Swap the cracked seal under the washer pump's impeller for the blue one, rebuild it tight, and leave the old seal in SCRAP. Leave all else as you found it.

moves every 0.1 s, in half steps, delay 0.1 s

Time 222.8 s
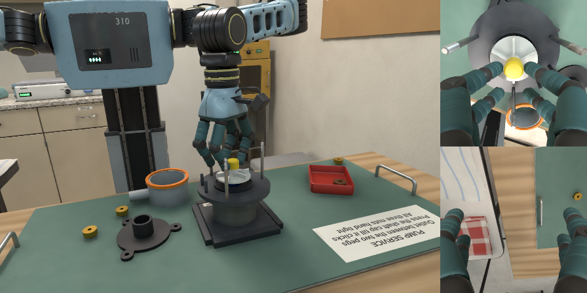C519 R382519359500600500599500517112t519434631i519566631m481566631r481434631e322469406 L498548375500600500431500428020t519518631i519482631m481482631r481518631e539482439

Lt500498499i500503499m500503499r500498499
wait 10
L500496502
L500494502
L500492502
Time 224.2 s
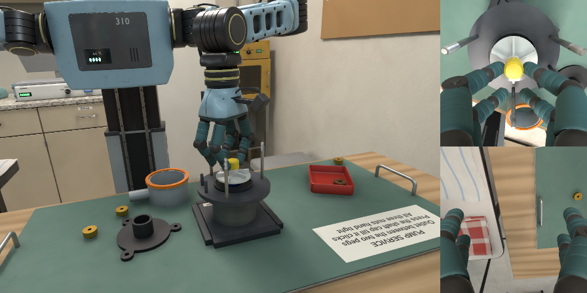C519 R382519359500600500599500517112t519434631i519566631m481566631r481434631e322469406 L498548375500600500431500428018t519517631i519483631m481486630r481516630e539482439

L498490502
hold
hold
hold
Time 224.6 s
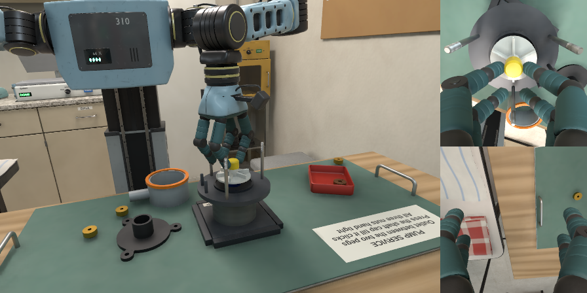C519 R383519359500600500599500517112t519434631i519566631m481566631r481434631e322469406 L498547375500600500431500428019t519517631i519482631m481486630r481516630e539481439

hold
Lt500499500i500502500
Lt500501500i500501500
Lt500502500i500498500m500498500r500502500
Lt500504500i500496500m500495500r500505500
Lt500504500i500496500
Lm500494500r500504500
Li500498500r500503501
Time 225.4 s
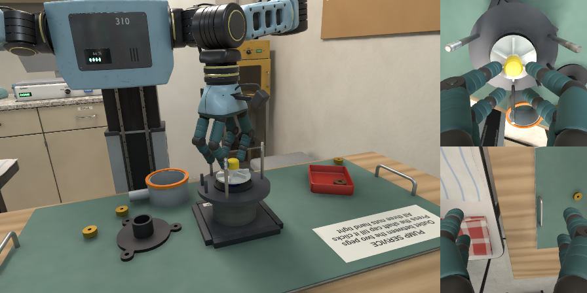C519 R382519359500600500599500517112t519434631i519566631m481566631r481434631e322469406 L498547375500600500431500428027t519522631i519478631m481482630r481520630e539481439

Lt500501500m500496501
L500488502t500512500i500488500m500487501r500513501
L500468502t500523500i500477499m500476500r500524500e498482498
L491446509500496500500t500532500i500468500m500467500r500533500
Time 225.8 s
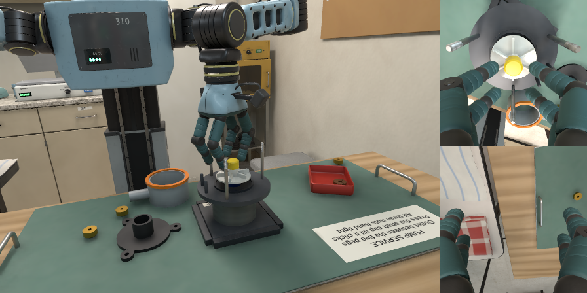C519 R383519359500600500599500517112t519434631i519566631m481566631r481434631e322469406 L498545375500600500431500428048t519533631i519468632m481469631r481531631e539480439

L473430520500488500500
L445438537500476500500
L419462555500462500500
L402498563502456500500
